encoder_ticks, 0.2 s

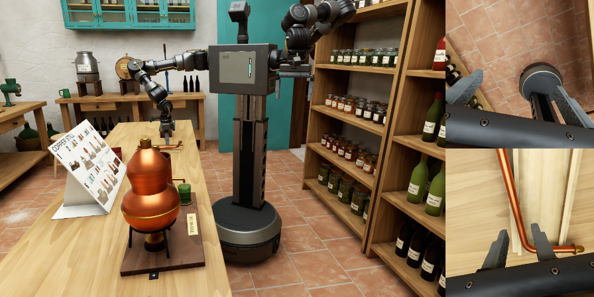R joints 81 57 -123 126 -58 -26 27, 328 -359 60, 0 0 -100, -81 -59 0, 36. L joints -43 137 44 104 -72 29 142, 498 389 387, 0 0 -100, 0 -100 0, 110. Torso joints 786. Base. Camera 1573 599 542, -85 -41 -33, -43 90 -1
2971,2698,654,3485,1383,1747,2356,36,1562,3606,2548,3234,1227,2379,3664,110,786,0,0,2048

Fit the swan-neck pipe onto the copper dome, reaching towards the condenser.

2922,2694,658,3434,1429,1732,2301,36,1562,3605,2548,3235,1228,2378,3664,110,787,0,0,2048
